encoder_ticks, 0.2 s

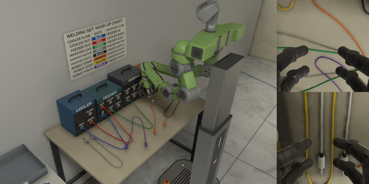R joints -8 3 49 39 144 111 -27, 547 -129 62, 0 0 -100, -100 1 0, 31, tips 18 -23 146, 18 24 146, -18 24 146, -18 -24 147. L joints -16 -32 85 53 50 -135 66, 438 96 171, 0 0 -100, -100 1 0, 44, tips 18 30 147, 18 -30 147, -18 -30 147, -18 30 147. Torso joints 841. Base. Camera -601 1341 1227, 56 -63 -53, -74 -67 1
1952,2083,2608,2489,3683,3313,1737,31,18,-23,146,18,24,146,-18,24,146,-18,-24,147,1867,1685,3013,2656,2620,512,2794,44,18,30,147,18,-30,147,-18,-30,147,-18,30,147,841,0,0,2048

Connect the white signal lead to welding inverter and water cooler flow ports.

1949,2103,2577,2480,3699,3283,1753,21,18,-21,146,18,20,145,-18,21,145,-18,-20,146,1867,1685,3013,2657,2620,512,2794,44,18,30,147,18,-30,147,-18,-30,147,-18,30,146,841,0,0,2048
